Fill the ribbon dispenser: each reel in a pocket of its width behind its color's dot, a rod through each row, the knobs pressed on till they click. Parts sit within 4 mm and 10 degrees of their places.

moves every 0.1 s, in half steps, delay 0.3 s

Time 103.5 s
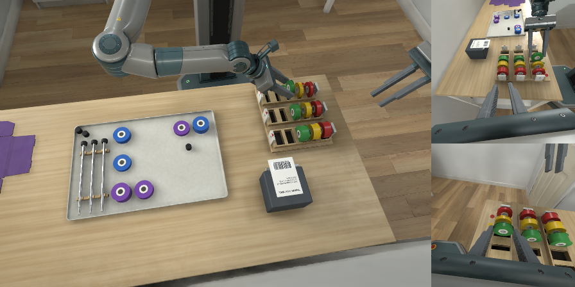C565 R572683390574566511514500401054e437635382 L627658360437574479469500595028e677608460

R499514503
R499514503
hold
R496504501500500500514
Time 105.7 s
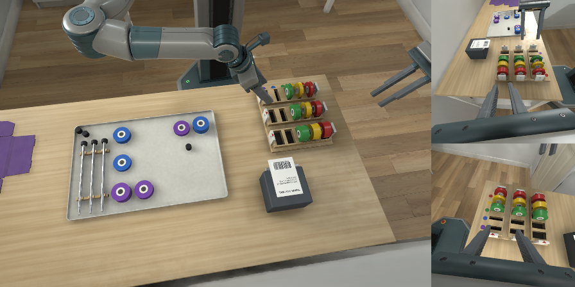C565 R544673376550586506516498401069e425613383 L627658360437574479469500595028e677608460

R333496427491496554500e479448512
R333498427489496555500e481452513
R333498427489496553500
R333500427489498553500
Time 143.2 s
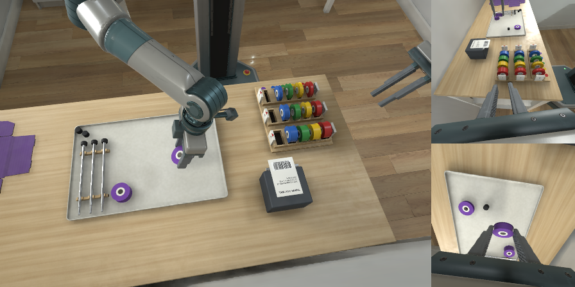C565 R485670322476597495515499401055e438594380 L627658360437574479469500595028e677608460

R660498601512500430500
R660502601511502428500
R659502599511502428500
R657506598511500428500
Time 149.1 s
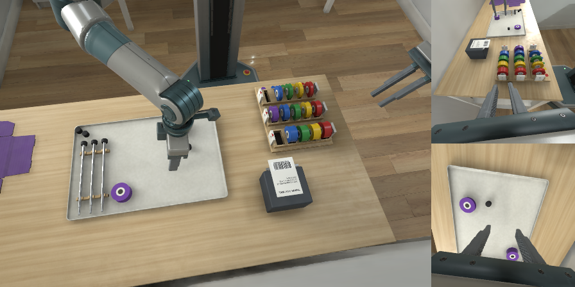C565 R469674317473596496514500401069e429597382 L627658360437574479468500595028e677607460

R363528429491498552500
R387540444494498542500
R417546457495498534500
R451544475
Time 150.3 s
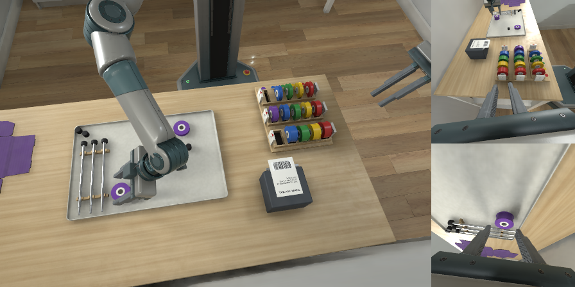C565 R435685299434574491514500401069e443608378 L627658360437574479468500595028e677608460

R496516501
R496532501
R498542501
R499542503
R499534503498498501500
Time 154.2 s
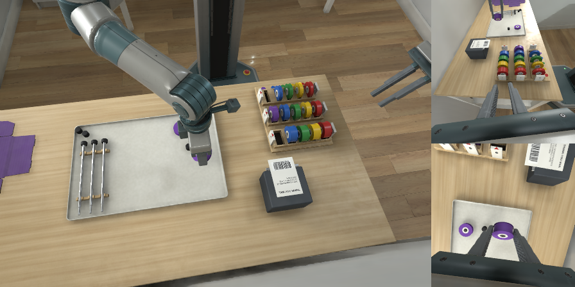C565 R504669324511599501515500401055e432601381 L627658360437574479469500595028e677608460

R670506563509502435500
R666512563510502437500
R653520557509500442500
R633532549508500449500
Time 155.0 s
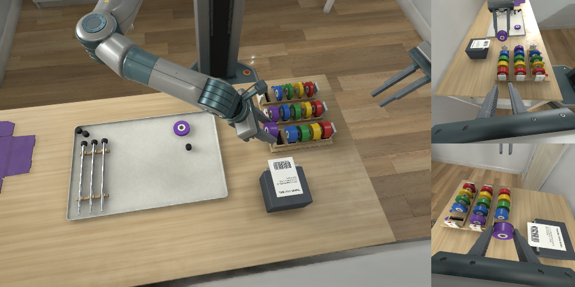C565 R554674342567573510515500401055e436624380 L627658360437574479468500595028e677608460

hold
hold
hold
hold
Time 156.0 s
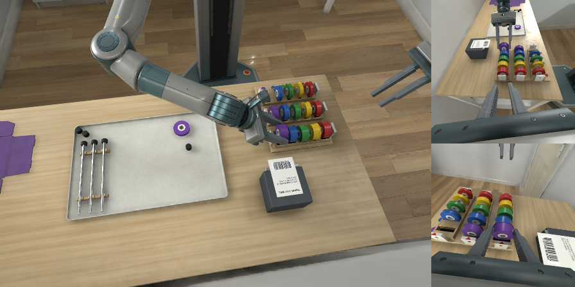C565 R561682345573567510514500401055e438632381 L627658360437574479468500595028e677608460

R498514501
R498514501
R498514501
R499514503
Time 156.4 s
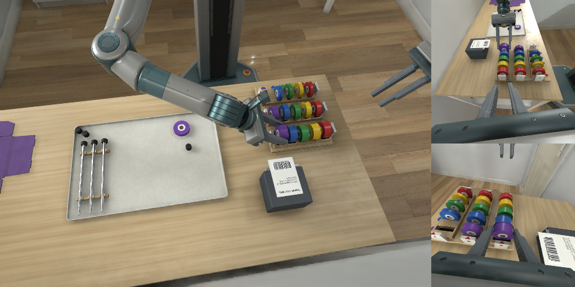C565 R561684345573567510514500401055e438633381 L627658360437574479468500595028e677608460

R497514503
R497510503
hold
R498502501500498500515
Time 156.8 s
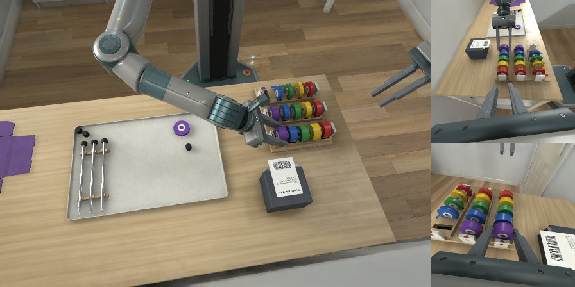C565 R562686345573567511514500401055e439635382 L627658360437574479469500595028e677608460

R498500501500498500511
hold
hold
hold
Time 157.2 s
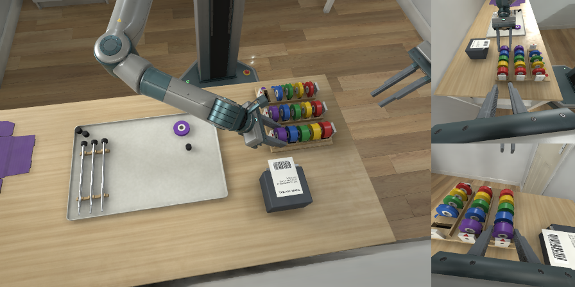C565 R561688345573567511514500401069e439635382 L627658360437574479469500595028e677608460

hold
R497486503
R497474503
R492452503499500503500
R484438503496500508503
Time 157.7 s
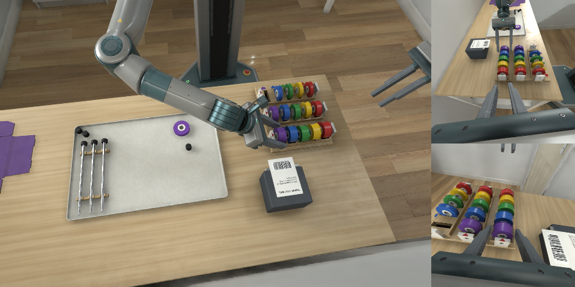C565 R562688345573567511515500401066e439635382 L627658360437574479469500595028e677608460

R464436506493496517500
R443444512489494529500
R418460514485492541500e483406493
R400476518484490550500e487396494
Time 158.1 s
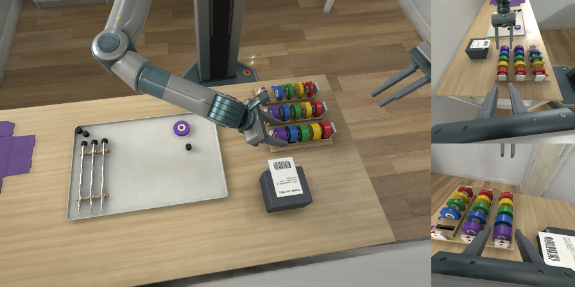C565 R560681345572569511515500401069e437629381 L627658360437574479469500595028e677608460

R388486518482488557500e492402496
R381490518481488560500e497408499
R376490516479488562500e501410502
R376490516479488562500
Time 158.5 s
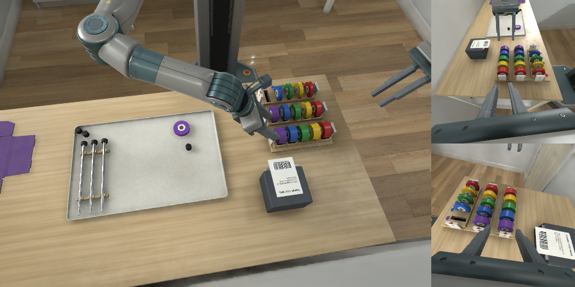C565 R548675347555583507520495402069e434614380 L627658360437574479469500595028e677608460

R376492516479488562500
R376494516479488562500
R377498517479486562500
R377504518479488562500
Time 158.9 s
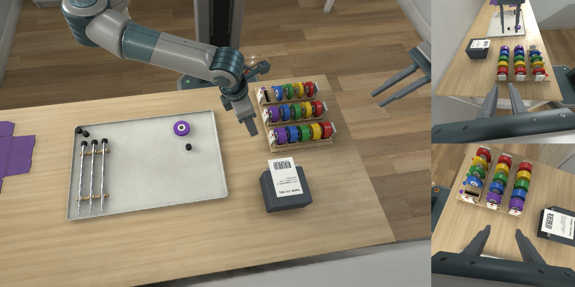C565 R530674349525597499528492404069e433600381 L627658360437574479469500595028e677608460

R377508518479488562500
R378512515479488562500
R378514515479488562500e533472497
R380516514479488562500
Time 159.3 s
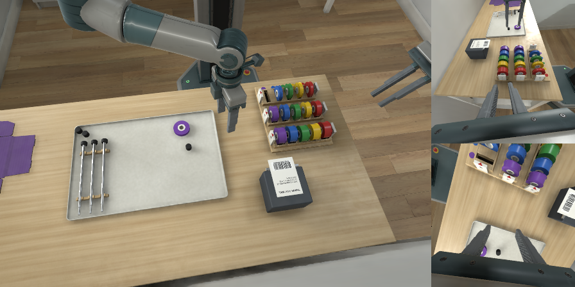C565 R511674352493599488537491408069e434592382 L627658360437574479469500595028e677608460

R386520514481488560500
R395526513483490555500
R415534513486492545500
R438540511490494533500
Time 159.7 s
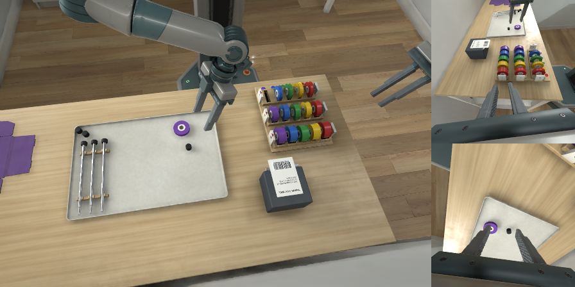C565 R492677354463589475546494411069e437588381 L627658360437574479469500595028e677608460

R462538507495496521500
R480532505
R492520503
hold
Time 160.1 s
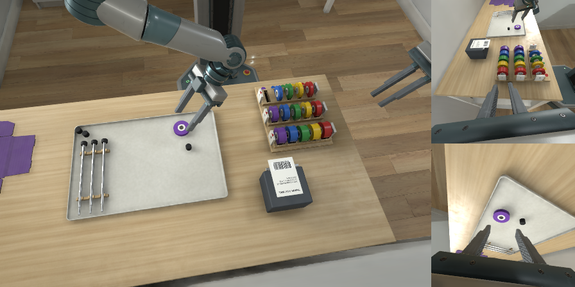C565 R479682355445576467550499414069e441591380 L627658360437574479468500595028e677608460

hold
hold
hold
R496508501
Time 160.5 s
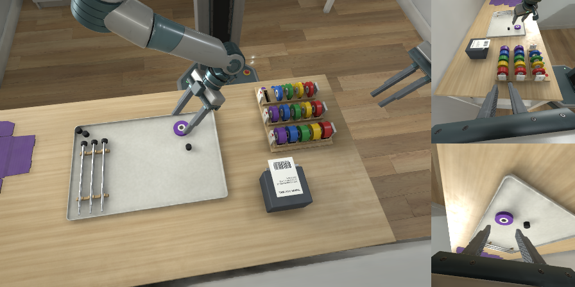C565 R478685355442574466551500414069e442593379 L627658360437574479469500595028e677608460

R496516501
R496532501
R496542501
R496542501
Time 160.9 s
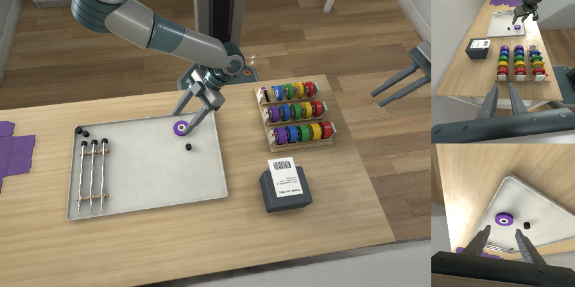C565 R478687355442574466551500414069e442594379 L627658360437574479468500595028e677608460

R497534503
R498520501
hold
hold
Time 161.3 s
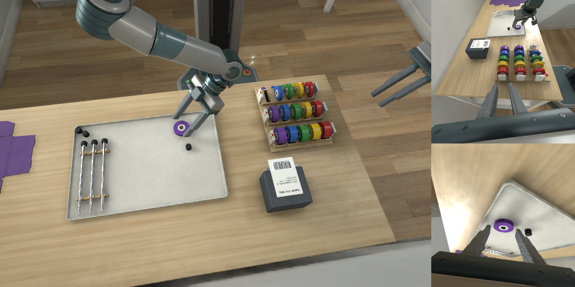C565 R477693355442574466551500414069e443598378 L627658360437574479468500595028e677608460

R499500503
R499498503500498500460
R499498503500498500460
R499498503500500500460
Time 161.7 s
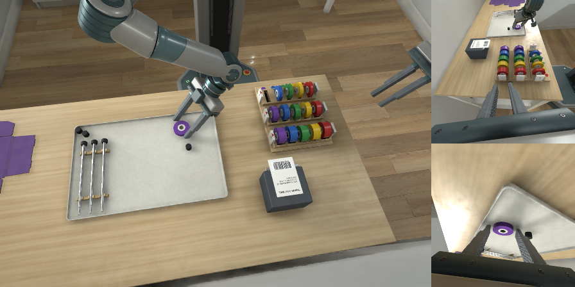C565 R477694355442574466551500414069e443599378 L627658360437574479469500595028e677608460

R498498501500500500490
R498498501500500500490
R498500501500500500490
hold
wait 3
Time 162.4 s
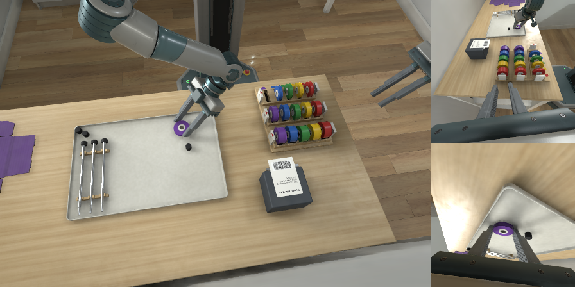C565 R477694355442574466551500414055e444599378 L627658360437574479468500595028e677608460

R497488503
R499474503
R501450504499500496500
R508432506502502493500
R526422514505504483500e481444513
R547422524510506473500
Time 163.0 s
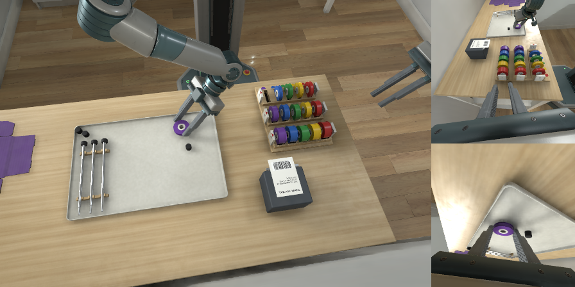C565 R477692355442574466551500414055e443598378 L627658360437574479469500595028e677608460

R571430533515508459500
R588440541518510447500
R599450546521512440500
R606454548523514437500
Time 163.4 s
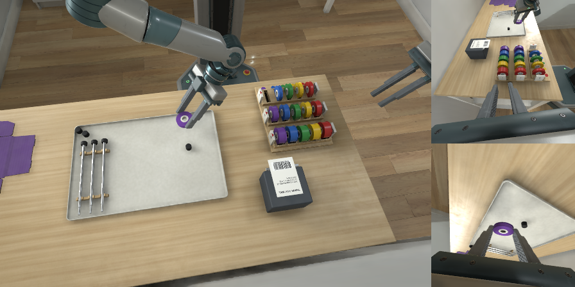C565 R484680358452582470549497413055e439589381 L627658360437574479469500595028e677608460

R608462547523514437500
R609468547522514435500
R610480548522514435500e458532508
R610488548522512435500
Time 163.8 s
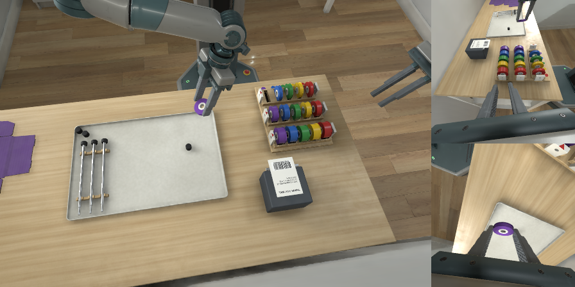C565 R498673364475595482542494410055e433587383 L627658360437574479469500595028e677608460

R612498548522512435500
R611504546524512435500
R611508546524514435500
R609510547523514433500
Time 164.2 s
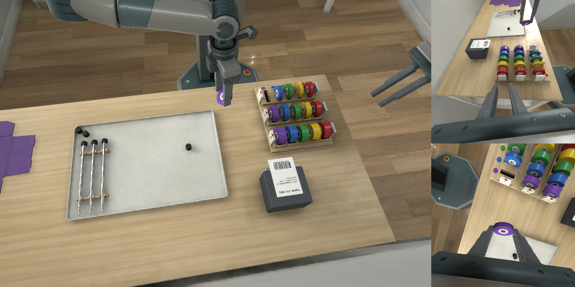C565 R518670373512599495532492406055e425593384 L627658360437574479469500595028e677608460

R609510547521514433500e470594506
R607510545522514435500
R599514540519512440500
R589524537518510447500
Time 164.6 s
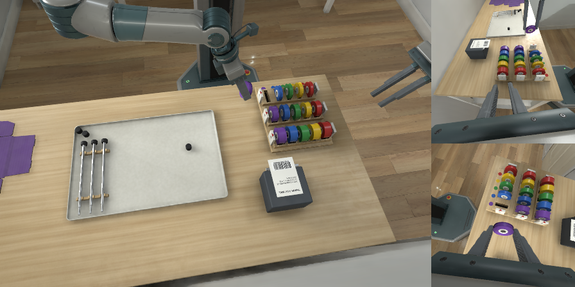C565 R535671380545589505523494403055e420606385 L627658360437574479468500595028e677608460

R567538528513508459500
R547550520510506473500
R527548512
R515538507502502493500
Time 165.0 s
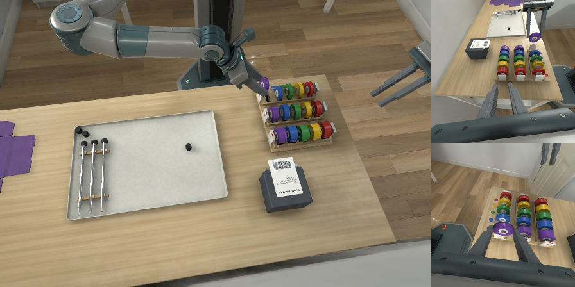C565 R550675386569572510516499401055e419621386 L627658360437574479468500595028e677608460

R506524504
hold
R499504503
hold
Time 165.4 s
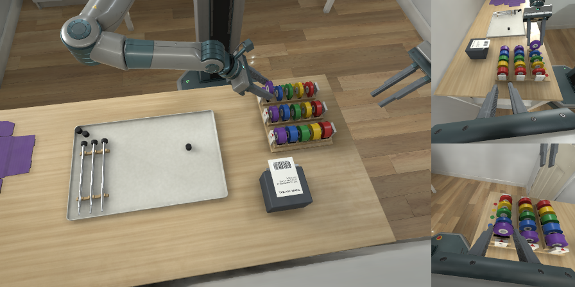C565 R554681387573567511514500401055e420628387 L627658360437574479468500595028e677608460

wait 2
R499500503499500498500
R499504503
R498508501
R498510501
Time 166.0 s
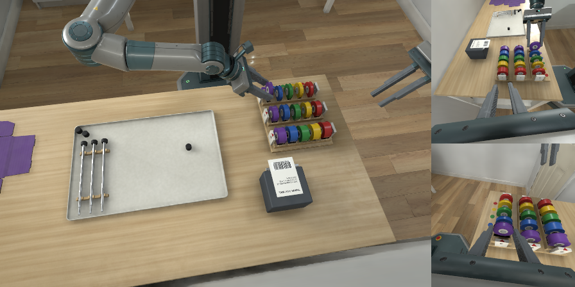C565 R554682387573567510514500401055e420629387 L627658360437574479469500595028e677608460

R498512501
R499514503e504506501
R499514503e504506501
R499514503e503508501
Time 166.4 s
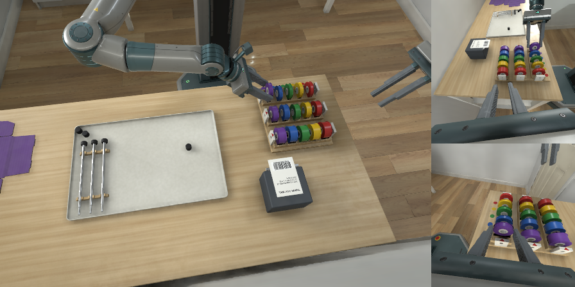C565 R554684387574567510514500401055e419630387 L627658360437574479468500595028e677608460

R497514503e503508501
R498512501e503510501
R498508501e500504500
R498504501500500500514
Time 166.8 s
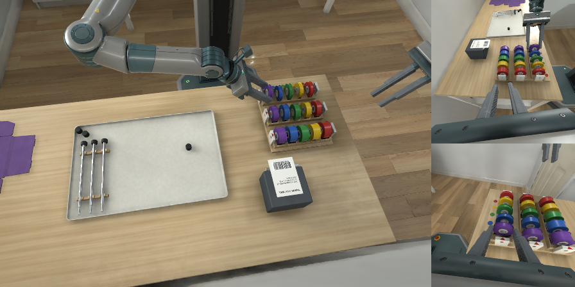C565 R554686387574567510514500401055e420631387 L627658360437574479469500595028e677608460

R499500503500500500511
hold
hold
hold
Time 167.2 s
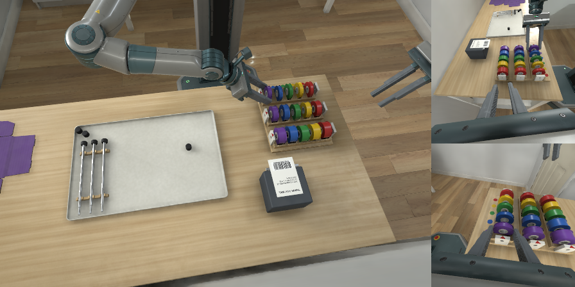C565 R554688387574567510514500401066e420632387 L627658360437574479469500595028e677608460

hold
R494492502
R490484501
R481462500
R476440498
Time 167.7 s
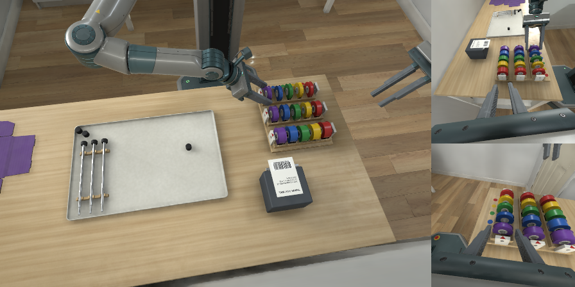C565 R554688387574567511514500401066e420631387 L627658360437574479469500595028e677608460

R474416498
R477404500
R484410501e487452500
R490430501e491460499
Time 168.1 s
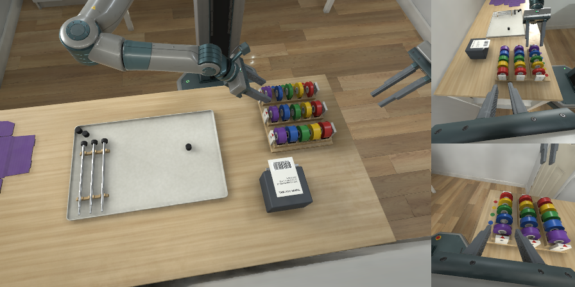C565 R551681386574567510514500401066e418629388 L627658360437574479469500595028e677608460

R494456502e499476498
Re497486499
hold
hold
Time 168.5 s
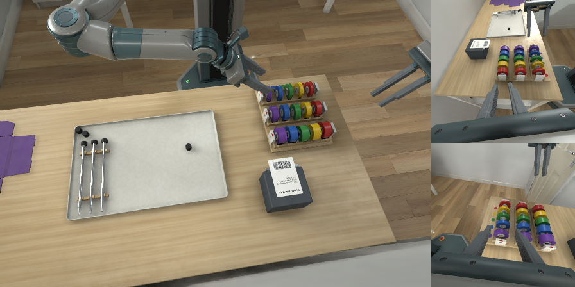C565 R549668386574567510514500401066e414620388 L627658360437574479468500595028e677608460

hold
B500500499
B502500492
B506499479
B510499464
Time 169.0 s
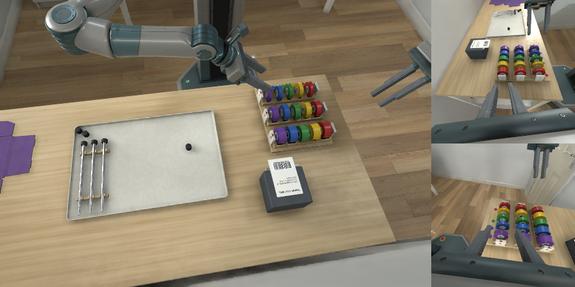C565 R549667386574567510514500401066e414619388 L627658360437574479469500595028e677608460

B514499451
B517498441
B519497433
B519497429
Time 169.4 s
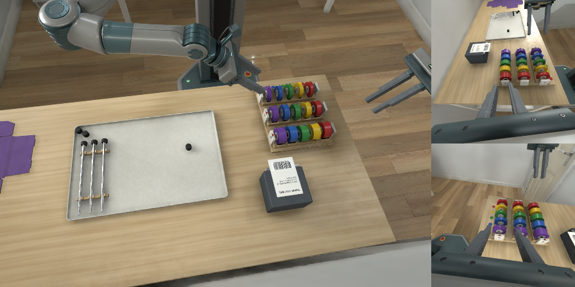C565 R539667381574567505506500400066e403619395 L615658349435574483476501597028e671608440

L498494504500500500500 B519497427
B519497430
L498496504 B518498436
B515498445
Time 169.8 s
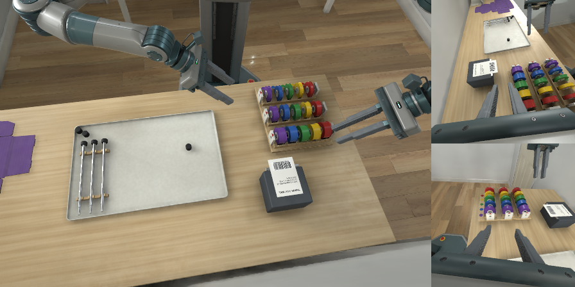C565 R513667371574567490486500401066e381619413 L580658325433574497496500600028e653608402

B512499457
B508499471
B503500486
hold
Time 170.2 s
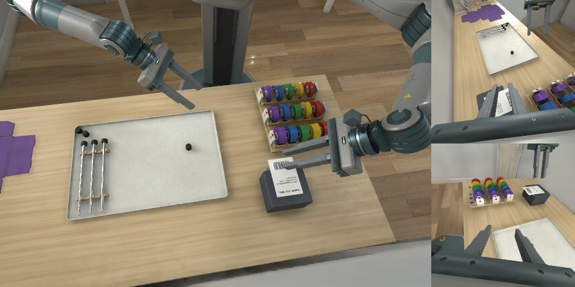C565 R487667367571567477469500405066e367619431 L546658309434574509514500599028e633608375

hold
L501498501
hold
hold
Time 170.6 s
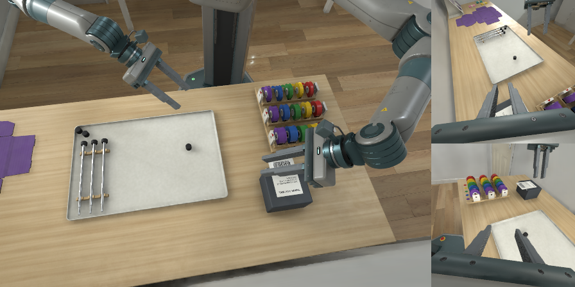C565 R482667368570567474465500406066e365619434 L538658308434574512518500598028e630608371

hold
hold
hold
E513501
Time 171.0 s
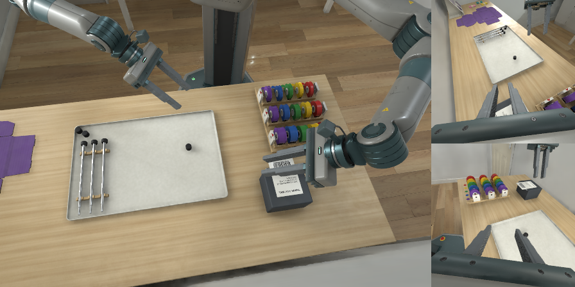C565 R482667367570567474465500406066e365619433 L538658307434574512518500598028e630608371

E538503
E573505
E605507
E628508
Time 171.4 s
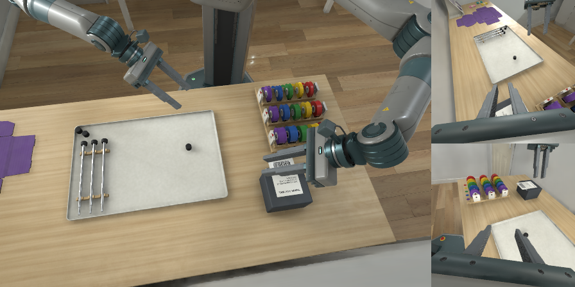C565 R483667368570567474465500406066e365619433 L539658307434574512518500598028e630608371

E639509
E635509
E616508
E586506
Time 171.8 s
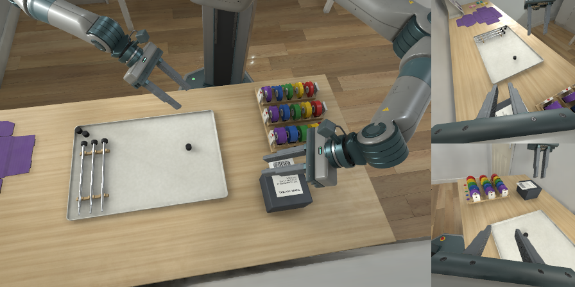C565 R483667367570567474465500406066e365619433 L539658307434574512518500598028e630608371

hold
hold
hold
hold
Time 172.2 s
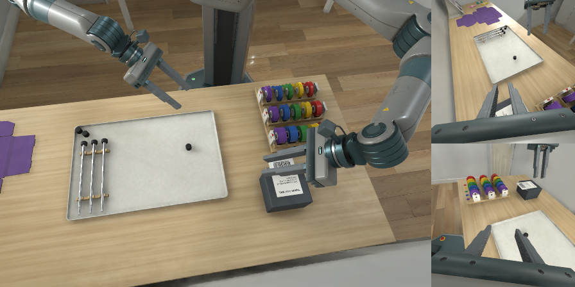C565 R483667367570567474465500406066e365619433 L539658307434574512518500598028e630608371

hold
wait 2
R488500498500506500460 L486502510500502500500
R475502492500512500460 L471508518500506502500
R446508481498524500460 L442518535502512502500
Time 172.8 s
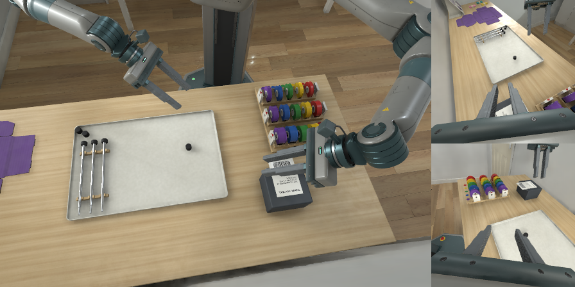C565 R483667367570567474465500406066e365619433 L539658307434574512518500598028e630608371

R421512473498536498490 L415526551501516504500
R393514462498548498500 L390532567501522504500
R377512458498556498500 L374536577503524507500e441522464
R366510452498560498500e464510573 L366540580503526507500
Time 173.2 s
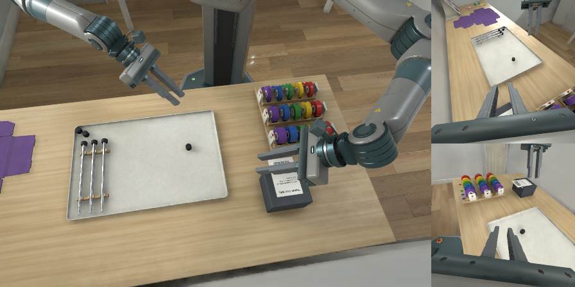C565 R476668365567567466456499410022e362620438 L532661311434573515522500597028e628610369

R362508451498562500500e469512568 L365544582503526507500
R358508451498564500500e476512559 L368548580503526507500
R358514453498564500500e482520552 L372552579503524509500
R358520453498564500500e484526546 L379552574503524509500
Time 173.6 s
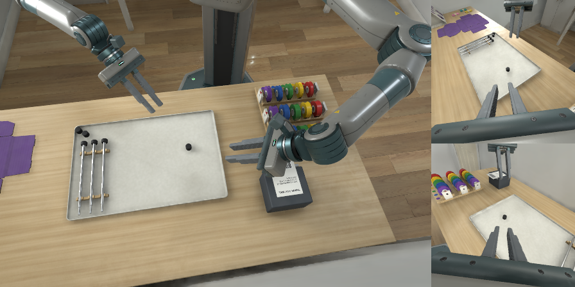C565 R459670358556566450433500425022e358621447 L514666321434571524534500594028e621612365

R357526455498564500500e492534535 L390554569503522507500
R367534458498562500500e496536526 L410556554501518504500
R378542462498556500500e499538518 L435558540501512504500
R405550473498544500500 L464550525
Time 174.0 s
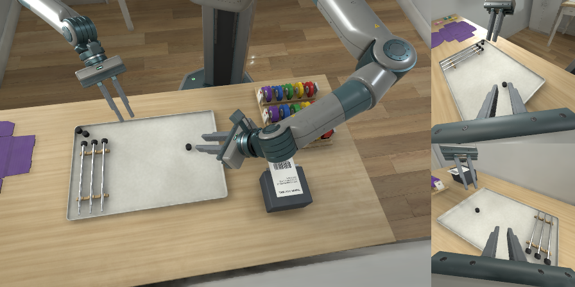C565 R437673350536565433412500452022e354623456 L494674333436568534547500589028e608617359

R432552481498532500500 L484538514
R463544490 L495522507
R483534495
R494520499
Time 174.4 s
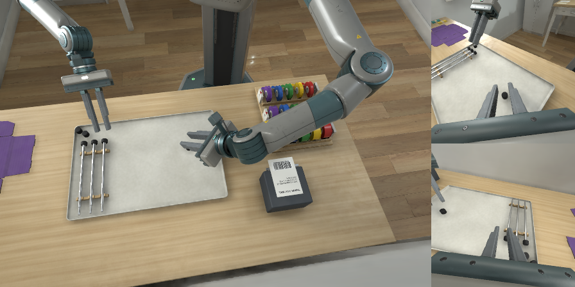C565 R417681344515565425402501481022e353630460 L483684339437567539553500585028e598624356

hold
hold
hold
hold
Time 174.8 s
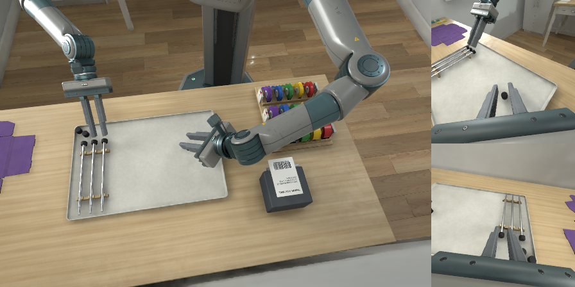C565 R414685343512564424401501485022e354633461 L483686340437567539553500585028e598625356

hold
L502498500
R504498501
hold
L502498500
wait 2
L502498502
